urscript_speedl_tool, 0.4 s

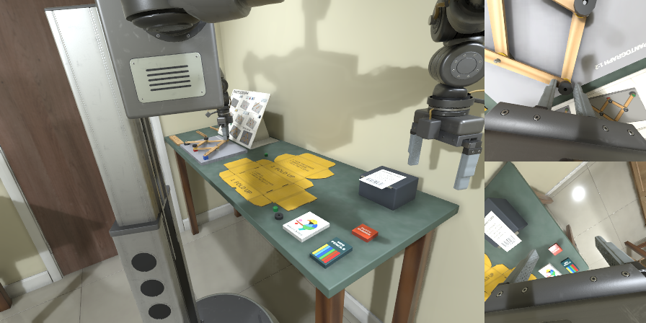R 380 261 488, 0 100 0, 13 0 -99, 110. L -129 408 1370, 0 100 0, 21 0 98, 33. Base. Camera 1261, -4 38 92, 100 10 0

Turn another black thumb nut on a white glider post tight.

speedl(in_tool([0.000, 0.000, 0.000, 0.00, 0.00, 0.00]), a=5) # right
rq_move(0) # right
speedl(in_tool([0.001, -0.002, -0.001, 0.00, 0.00, -1.53]), a=5) # left
rq_move(254) # left
set_base([0.000, 0.000, 0.000])
